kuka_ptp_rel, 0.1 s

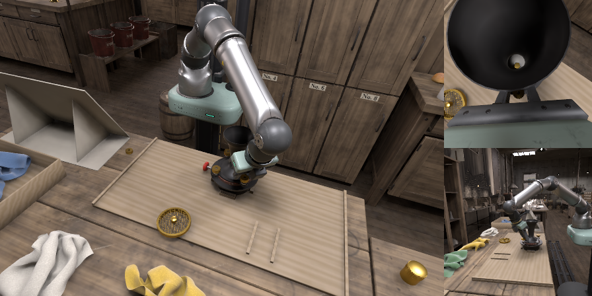R joints -32 55 14 65 -11 89 4, 476 355 93, -33 -30 -89, -67 74 0, 29. Torso joints 538. Camera 1011 462 610, -74 -24 -62, -36 93 6

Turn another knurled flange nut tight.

PTP_REL {A1 -0.43, A2 2.06, A3 -0.17, A4 -4.08, A5 -0.16, A6 1.98, A7 -0.41}
